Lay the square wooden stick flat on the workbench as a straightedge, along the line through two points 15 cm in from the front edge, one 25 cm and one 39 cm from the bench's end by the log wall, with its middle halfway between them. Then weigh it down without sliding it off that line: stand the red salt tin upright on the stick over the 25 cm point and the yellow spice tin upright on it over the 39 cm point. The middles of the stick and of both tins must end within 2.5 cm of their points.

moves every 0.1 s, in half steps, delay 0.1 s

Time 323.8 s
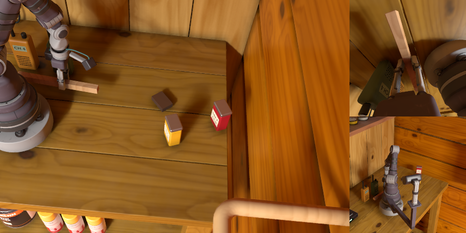C554 R440694419491600501485500401018e434604399

R617468425500500497500
R611480411502500496500
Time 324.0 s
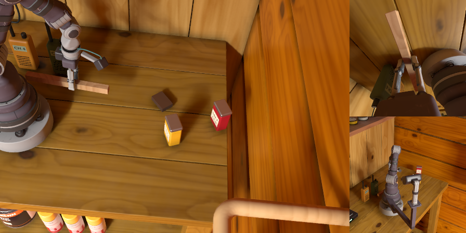C554 R449690415490600502486500401018e433603396

R601492396499498496500
R587502382499496496500
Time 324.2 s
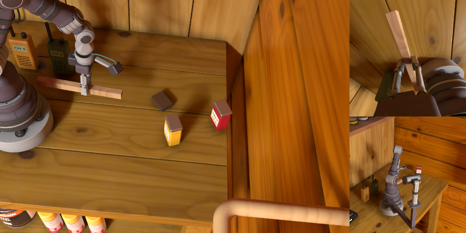C554 R458688408491600502485501401018e435604393

R570512373497494497500
R555524367499492498500
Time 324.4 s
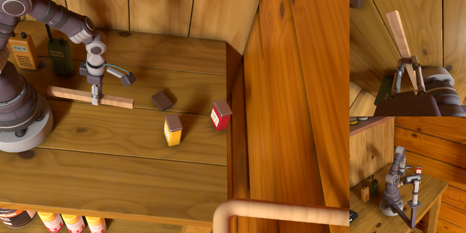C554 R465687400492600502486501401018e437605390

R542534367497492500500
R528546382497492500500
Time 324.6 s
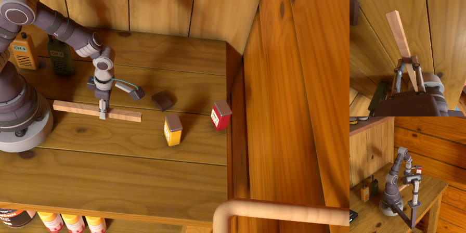C554 R471689390493600502488501401018e440608387

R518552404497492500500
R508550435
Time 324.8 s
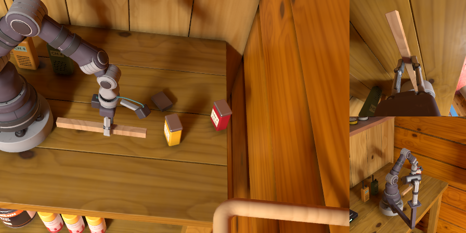C554 R473692380492600502490501400018e444611383

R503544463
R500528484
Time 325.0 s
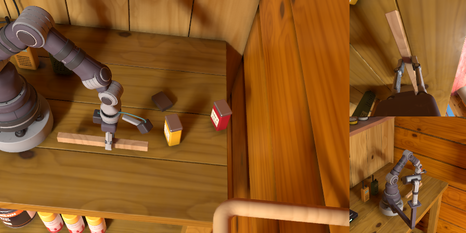C554 R474696373492600501492500400018e446614381

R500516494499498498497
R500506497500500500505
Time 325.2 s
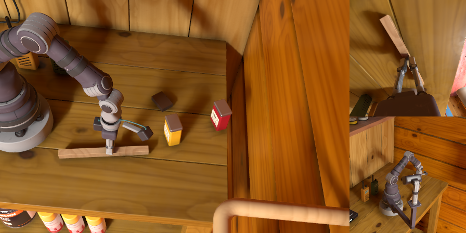C554 R475699371492600501493500400007e448616380

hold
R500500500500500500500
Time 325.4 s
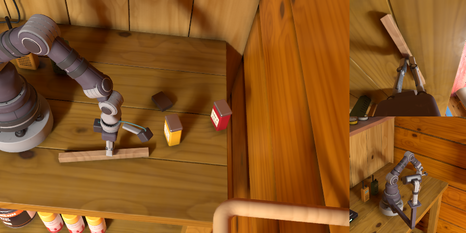C554 R475700371493600501493500400009e448617380

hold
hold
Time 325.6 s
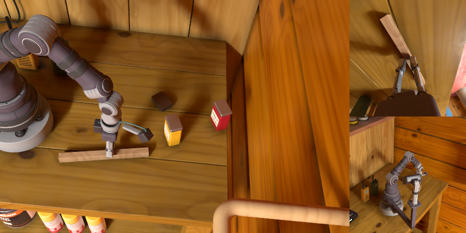C554 R475700371493600501493500400012e448617380

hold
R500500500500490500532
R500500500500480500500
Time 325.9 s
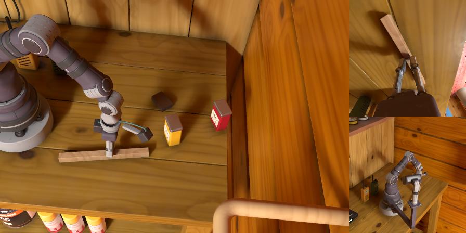C554 R475700371493600501493500400012e448617380

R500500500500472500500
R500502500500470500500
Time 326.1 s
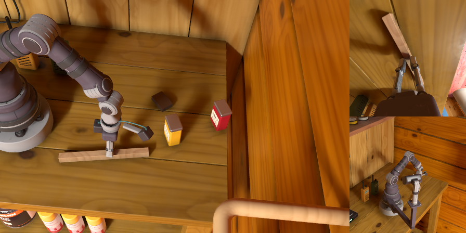C554 R475700371493600500499500400014e448617380

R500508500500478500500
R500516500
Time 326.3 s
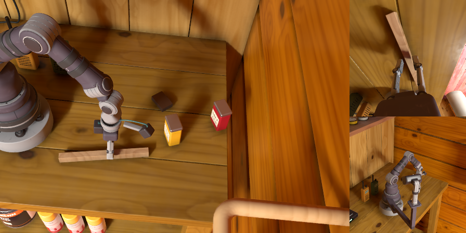C554 R475700371493600499508500400028e448616380

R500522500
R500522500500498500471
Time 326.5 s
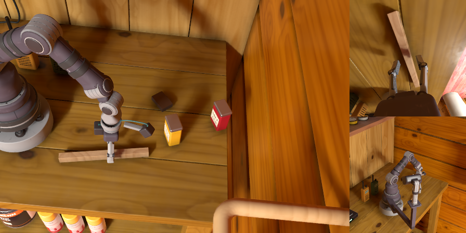C554 R475701371493600499511500401044e449617380

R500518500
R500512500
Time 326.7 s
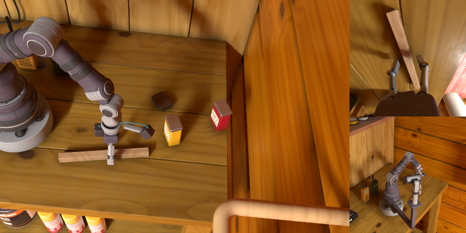C554 R475703371493600499511500401044e449618380

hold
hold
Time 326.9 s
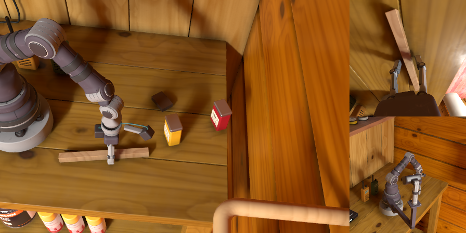C554 R474704371493600499511500401031e450619380

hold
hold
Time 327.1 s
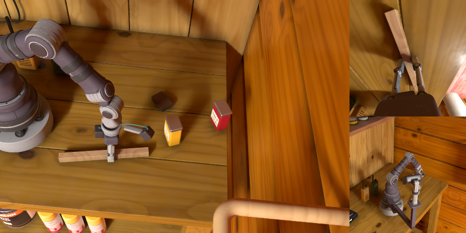C554 R475704371493600499511500401019e450619380

hold
hold
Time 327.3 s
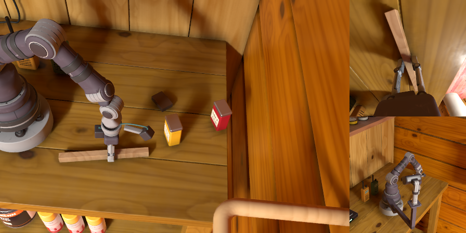C554 R475704371493600499511500401018e450619380

R500490500500500500490
R500482500
R500484500500506500500
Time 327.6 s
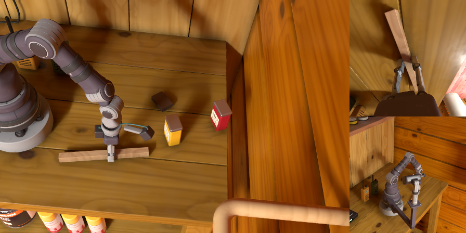C554 R475704371493600499511500401018e450619380

R497494500500514500500
R497502500500520500500
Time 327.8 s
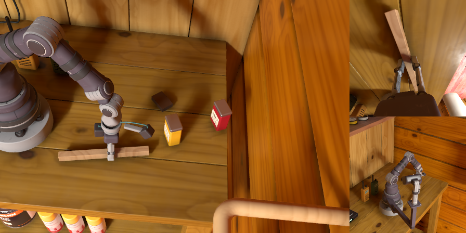C554 R475702371493600499511500401018e449618380

R497504500500522500500
R497506500500522500500
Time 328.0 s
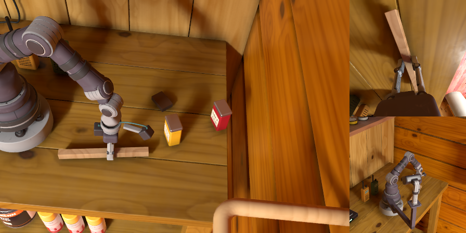C554 R474702371493600500506500400018e449618380

R497506500500520500500
R497508500500514500500
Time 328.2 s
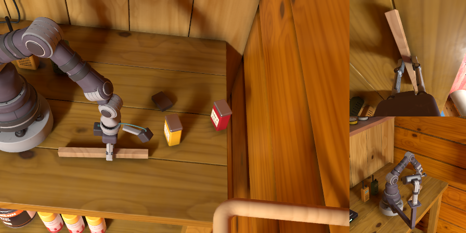C554 R474703371493600500500500400018e449618379

R498508501500508500528
R498508501
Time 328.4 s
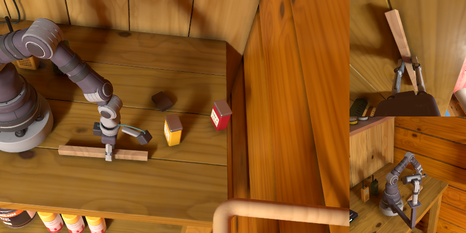C554 R474703371493600500495500400018e449618379

R500506500
R500504500
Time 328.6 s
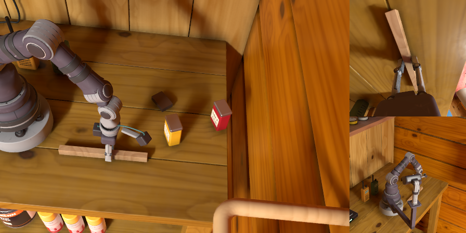C554 R474704371493600500493500400021e449619379

hold
hold
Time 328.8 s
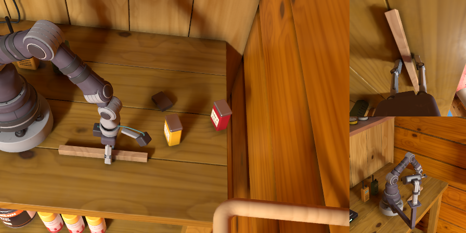C554 R474704371493600500493500400036e450619379

hold
hold
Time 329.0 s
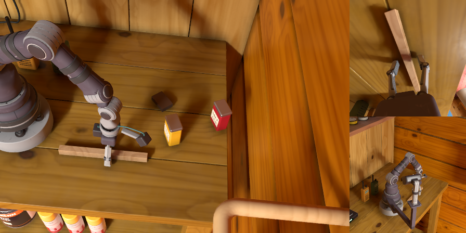C554 R474704371493600500493500400046e450619379

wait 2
R502484499
R503464500
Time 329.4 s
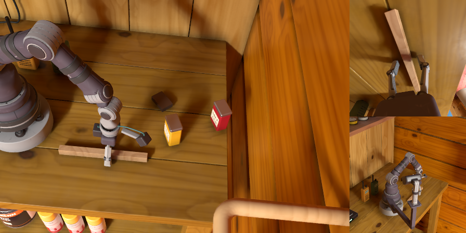C554 R474704371493600500493500400046e450619379

R507430499
R514406504500498494500
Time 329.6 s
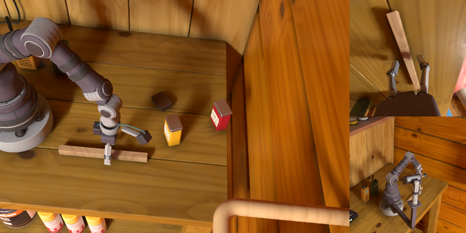C554 R474701371493600500493500400046e449618379

R541400515500496482500
R569410529500492469540
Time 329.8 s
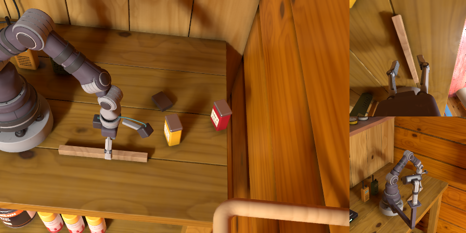C554 R475693371495600500494500400046e446614380

R594432541499490459540
R609452549501490455540
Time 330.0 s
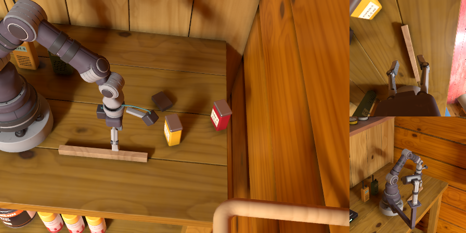C554 R481686374503600500496500400049e443611382

R616470554501490452537
R617482555503490451500
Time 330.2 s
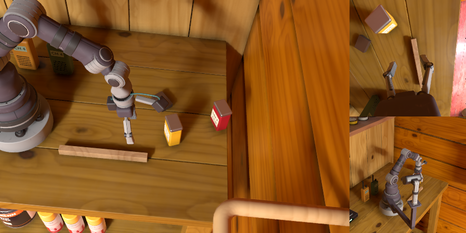C554 R490683378516599500499501400063e442610383

R619490557503490451500
R619494557503490451500
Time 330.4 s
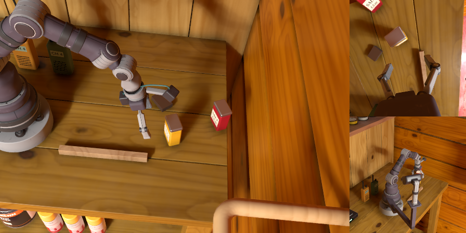C554 R499681382529596502502501400080e444611384

R619500557503490451500
R615504555503490451500
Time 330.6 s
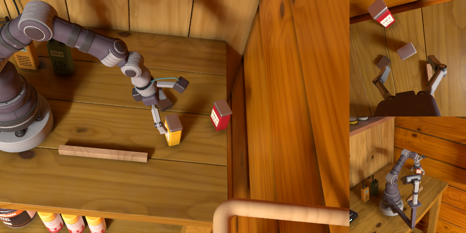C554 R509681387541591503505501400088e447614385

R604508549503492453500
R589512543502494459500
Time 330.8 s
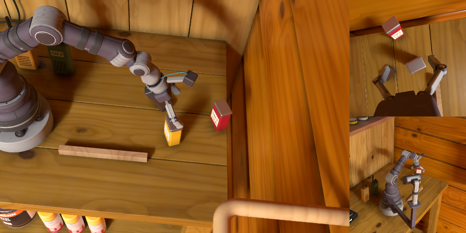C554 R518681391553585505508501400088e450617387

R568512531503496469500
R546510521500496479500
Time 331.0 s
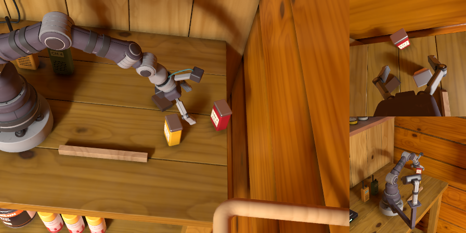C554 R525682394561579506509501400088e453621388

R527506511500498487500
R512504505
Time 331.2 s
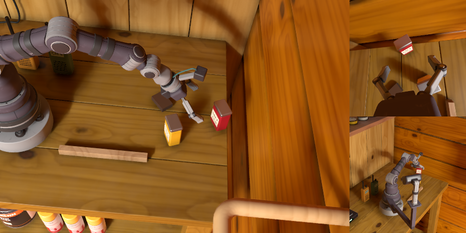C554 R528683396566575507510501401088e455625389

R504502502500500497500
hold
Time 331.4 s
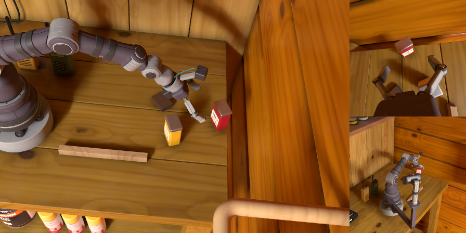C554 R529683396567574507510500401088e456626389

hold
R510506502500500494500
R521510506499500490500
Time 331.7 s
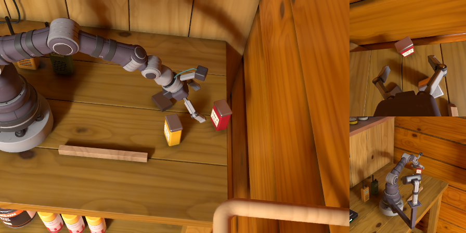C554 R529683396567574507510501401088e456626389

R539522512500500482500
R551530514501500476500
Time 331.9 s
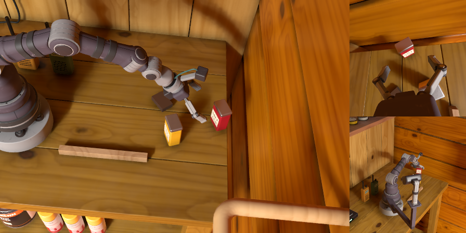C554 R531684397569572507510500401088e456627389

R553538513502500475500
R549538508503498479500
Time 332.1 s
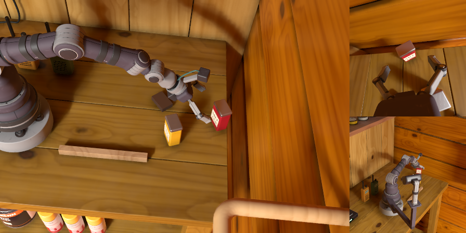C554 R534686398573568508510500401088e458632390

R538532505503498485500
R528524502501498489460
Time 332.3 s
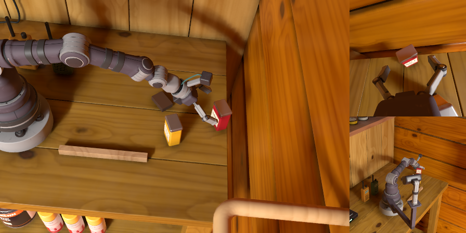C554 R539689399577563508511500401088e460638391

R518516500500500494460
R511510501500500497460
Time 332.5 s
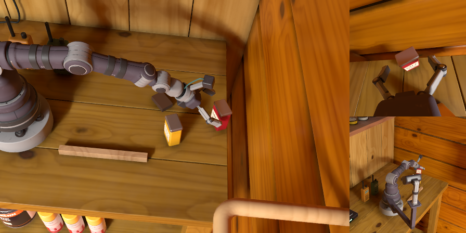C554 R541691399579561509511500401088e460644391

R507506502500500497460
R503502500499500498460
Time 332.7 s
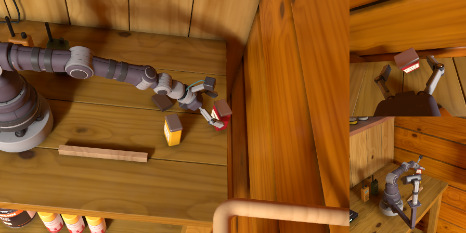C554 R542692399580560509511500401080e460647392

R503500500500500500467
R500500500
